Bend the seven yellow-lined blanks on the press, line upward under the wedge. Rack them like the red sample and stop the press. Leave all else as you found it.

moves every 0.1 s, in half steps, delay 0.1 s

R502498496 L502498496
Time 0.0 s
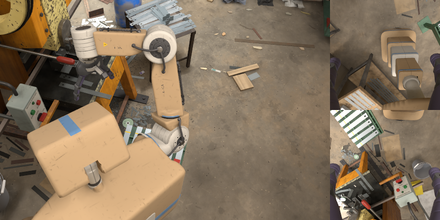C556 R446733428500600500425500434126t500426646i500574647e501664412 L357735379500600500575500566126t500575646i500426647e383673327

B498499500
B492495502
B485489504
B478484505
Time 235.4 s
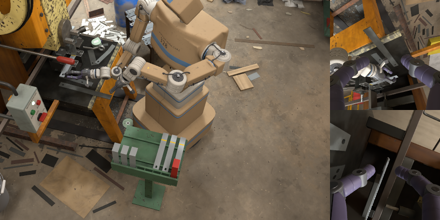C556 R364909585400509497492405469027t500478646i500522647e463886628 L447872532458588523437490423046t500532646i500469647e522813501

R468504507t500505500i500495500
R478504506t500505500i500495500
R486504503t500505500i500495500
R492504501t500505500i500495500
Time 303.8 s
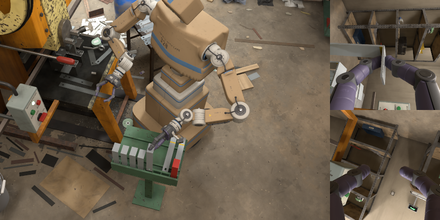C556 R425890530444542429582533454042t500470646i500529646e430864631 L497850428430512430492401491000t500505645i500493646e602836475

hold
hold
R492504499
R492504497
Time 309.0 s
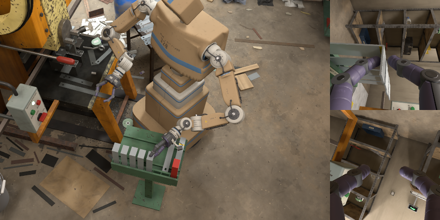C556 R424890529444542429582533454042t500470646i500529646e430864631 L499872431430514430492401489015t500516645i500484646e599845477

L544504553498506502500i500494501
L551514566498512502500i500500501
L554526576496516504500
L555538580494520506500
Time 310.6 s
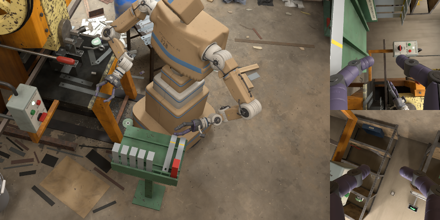C556 R424890529444542429582533454042t500470646i500529646e430865631 L532893478406500465500400500031t500524646i500476647e621849490

hold
hold
L498500498
hold
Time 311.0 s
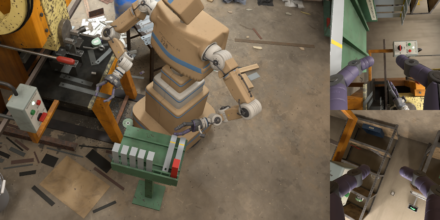C556 R424889529444542429582533454042t500470646i500529646e430864631 L532893478406500465500400500031t500524646i500476647e621849490

L496500498
hold
hold
hold
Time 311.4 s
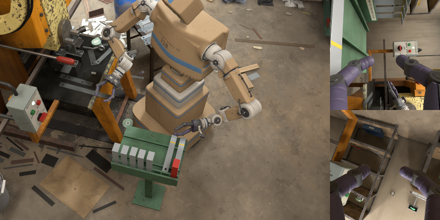C556 R424889529444542429582533454042t500470646i500529646e430864631 L532893478406500465500400500031t500524646i500476647e621849489

hold
hold
hold
hold
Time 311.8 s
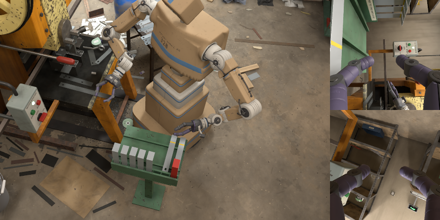C556 R424889529444542429582533454042t500470646i500529646e430864631 L532893478406500465500400500031t500524646i500476647e621849489

L501508512500498500500e509510513
L506518526500494500500e512524525
L509532539500492498500e511540537
L512546547500492498500e510552547
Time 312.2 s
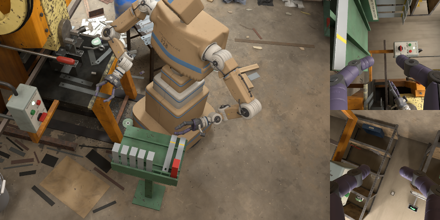C556 R424889529444542429582533454042t500470646i500529646e430864631 L532895480407500464501400500031t500524646i500476647e622851492

L509560541500492500500e506558554
L506566528500492500500e503558558
L501562512500486500500e497556562
L494550498500478498500e493552561
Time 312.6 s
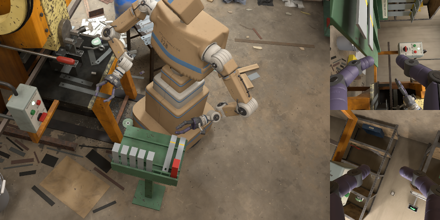C556 R424889530444542429582533454042t500470646i500529646e430865631 L535908488409500457500400500031t500524646i500476647e623863502

L486534479500470498500e486548555
L479518460500464498500e484540547
L473506444502462500500e479536542
R492504497 L473504440502464500500e477532538
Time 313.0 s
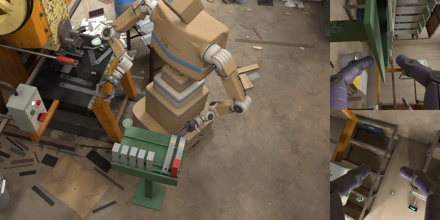C556 R424889530444542429582533454042t500470646i500529646e430864631 L532914482421499438500400501031t500524646i500476647e619873514

L476502446500470498500e477528534
L481504459500478498500
L488512477500488500500
L493518489
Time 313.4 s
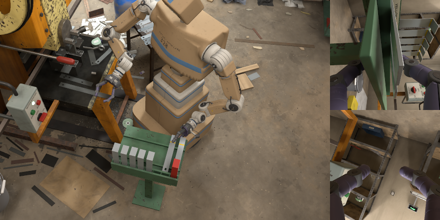C556 R424890529444542429582533454042t500470646i500529646e430864631 L529915471435500424500400500031t500524646i500476647e613880521

L498518496
L498518500502500498500t500499500
L498514504
L498508506t500493499
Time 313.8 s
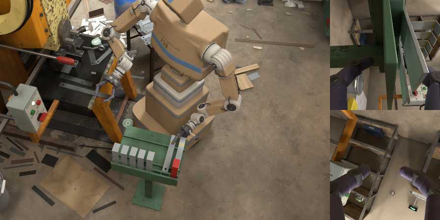C556 R424890529444542429582533454042t500470646i500529646e430864631 L529918470435499424500400501038t500531647i500476647e610882522

L501508514t500491498
L504508524500502500500t500490498
L505510538500504500500t500489498
L507510542502506498500t500489497
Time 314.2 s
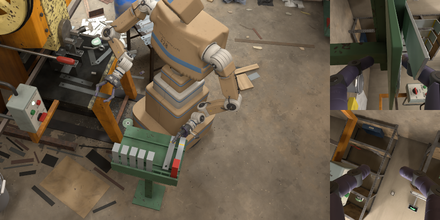C556 R424890529444542429582533454042t500470646i500529646e430865631 L529919473435499424501400501036t500529647i500476647e611882524

L509510543t500489497e522496528
L509510539500504500500t500488497e520498530
L507510534500504500500e514498523
L504506528500506500500t500489497
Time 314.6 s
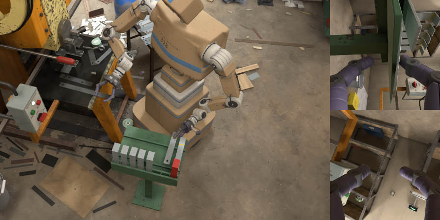C556 R424890529444542429582533454042t500470646i500529646e430864631 L531920480433500426500400500034t500527646i500476647e613882529

L506492528502514498500t500489497
L508478527502520498500t500489497
L506480520500516500500
Lt500499500
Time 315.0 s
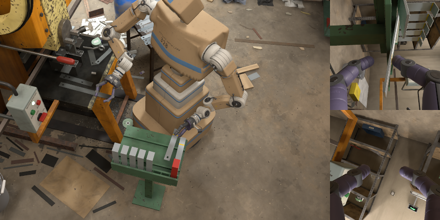C556 R424890529444542429582533454042t500470646i500529646e430864631 L533917486426501433499400500024t500516644i500476647e618879527

Lt500507502
Lt500508502
Lt500507502
hold
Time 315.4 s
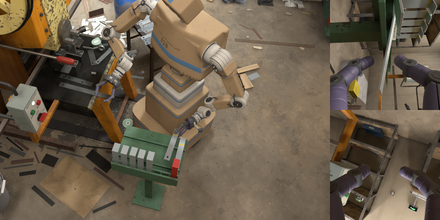C556 R424890529444542429582533454042t500470646i500529646e430864631 L533917487425500434500400500029t500522645i500476647e620878526

hold
hold
hold
hold
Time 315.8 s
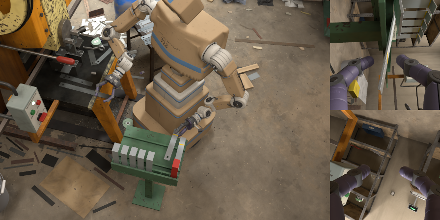C556 R424890529444542429582533454042t500470646i500529646e430864631 L533917487425500434500400500031t500524646i500476647e620878526

hold
hold
hold
hold
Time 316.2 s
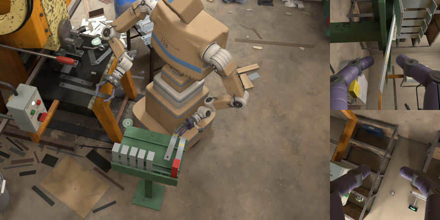C556 R424890529444542429582533454042t500470646i500529646e430864631 L533917487425500434500400500031t500524646i500476647e620878526

hold
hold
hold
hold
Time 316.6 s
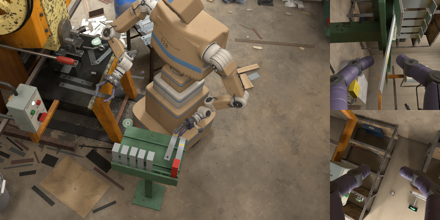C556 R424890529444542429582533454042t500470646i500529646e430864631 L533917487425500434500400500031t500524646i500476647e620878526

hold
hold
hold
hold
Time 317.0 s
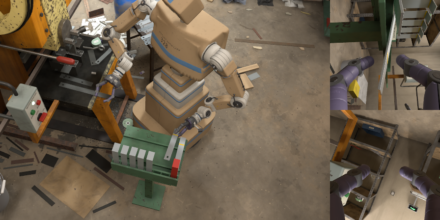C556 R424890529444542429582533454042t500470646i500529646e430864631 L533917487425500434500400500031t500524646i500476647e620878526

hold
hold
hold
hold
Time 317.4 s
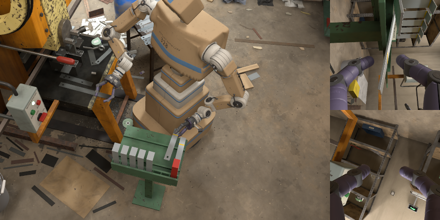C556 R424890529444542429582533454042t500470646i500529646e430864631 L533917487425500434500400500031t500524646i500476647e620878526

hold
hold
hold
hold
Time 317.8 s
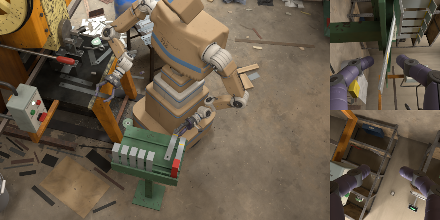C556 R424890529444542429582533454042t500470646i500529646e430864631 L533917487425500434500400500031t500524646i500476647e620878526

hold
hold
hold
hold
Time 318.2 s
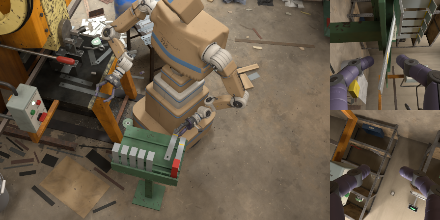C556 R424890529444542429582533454042t500470646i500529646e430864631 L533917487425500434500400500031t500524646i500476647e620878526

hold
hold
L498500498500510500500t500494500i500505500
L498498498500518500500
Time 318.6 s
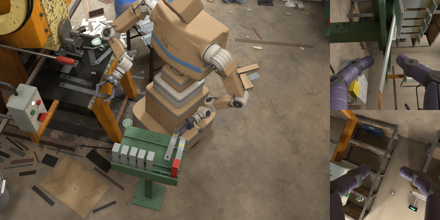C556 R424890529444542429582533454042t500470646i500529646e430864631 L533917487425500434500400500031t500524646i500476647e620878526

L500498496500526500500t500494500i500505500
L500498496500530500500t500494500i500505500
L500498496500530498500t500494500i500505500
L500500496500528498500t500494500i500505500
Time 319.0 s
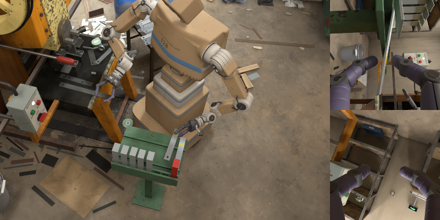C556 R424890529444542429582533454042t500470646i500529646e430864631 L533916487414500450500400500017t500516646i500483647e623873518

L500500496500524500500t500494500i500505500
L500500498500516500500t500494500i500505500
L498500500500508500500t500494500i500505500
Lt500495500i500506500
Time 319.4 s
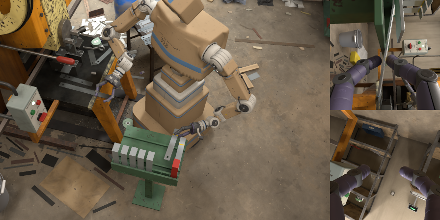C556 R424890529444542429582533454042t500470646i500529646e430864631 L534916486407500463500400500004t500509647i500488647e625868512

L498500500t500500499i500506500
Lt500498499i500501500
Lt500486493i500517491
L496498500t500475486i500531480
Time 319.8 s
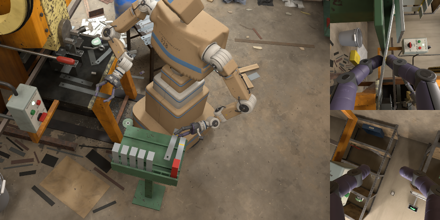C556 R424890529444542429582533454042t500470646i500529646e430864631 L534916486407500464500400500001t500508647i500491648e625868511

L496494500t500469479i500540469
L496486500t500471481
L496470500i500540470
L494456500
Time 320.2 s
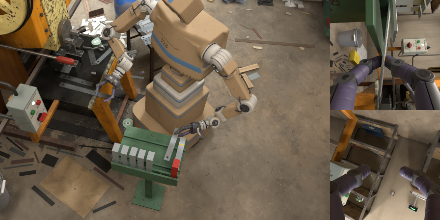C556 R424890529444542429582533454042t500470646i500529646e430864631 L533914486407500463500400500000t500505645i500492646e625867511

L490438499502502500500
L486424497502506500500
L477418494504512502500
L469416490508518501500
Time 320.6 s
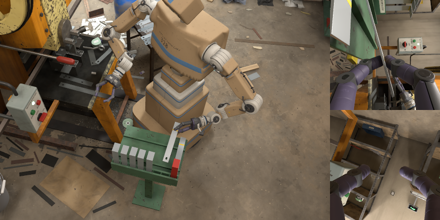C556 R424890529444542429582533454042t500470646i500529646e430864631 L532900486406501466499400498000t500505646i500492646e629858504

L457418485514522503500
L446424482518524503500
L436434481522524500500
L424438480526520498500
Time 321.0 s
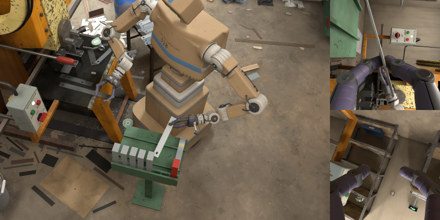C556 R424890529444542429582533454042t500470646i500529646e430864631 L522884483402503481499401487000t500505646i500492646e629844494

L414444481530514494500
L408448483533506491500
L407456485535498489500
L405460488535494487500
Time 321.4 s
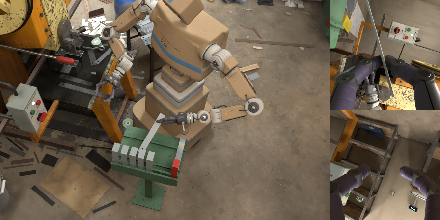C556 R424890529444542429582533454042t500470646i500529646e430864631 L505872480401511491493406465000t500505646i500492646e624841488

L403462488535490487500
L401462488537488485500
L403464490537488485500
L403464490535488485500
